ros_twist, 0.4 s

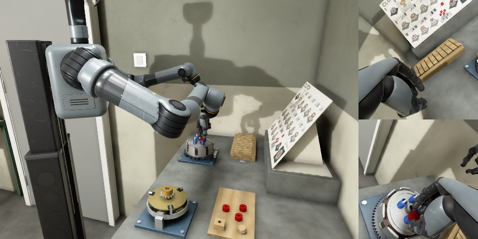R 534 18 124, 1 -1 -100, -1 100 -1, 21, tips 17 28 123, 25 66 125, 6 66 124, -13 40 66. L 625 254 204, 0 1 -100, -86 51 0, 13, tips 17 -32 124, 25 -62 124, 6 -61 124, -13 -40 66. Base. Camera 194 -963 524, 22 93 -30, 97 -23 -1

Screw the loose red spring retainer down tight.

right_twist: {linear: {x: 0.001, y: 0.000, z: -0.013}, angular: {x: 0.01, y: 0.00, z: 0.98}}
right_gripper: {position: 0.013}
right_thumb: {thumb_x: 0.000, thumb_y: 0.010, thumb_z: 0.000}
right_index: {index_x: -0.001, index_y: -0.008, index_z: 0.000}
right_middle: {middle_x: 0.000, middle_y: -0.011, middle_z: 0.000}
right_ring: {ring_x: 0.000, ring_y: 0.000, ring_z: 0.000}
left_twist: {linear: {x: 0.000, y: 0.000, z: 0.000}, angular: {x: 0.00, y: 0.00, z: 0.00}}
left_gripper: {position: 0.013}
left_thumb: {thumb_x: 0.000, thumb_y: 0.000, thumb_z: 0.000}
left_index: {index_x: 0.000, index_y: 0.000, index_z: 0.000}
left_middle: {middle_x: 0.000, middle_y: 0.000, middle_z: 0.000}
left_ring: {ring_x: 0.000, ring_y: 0.000, ring_z: 0.000}
cmd_vel: {linear: {x: 0.000, y: 0.000}, angular: {z: 0.000}}
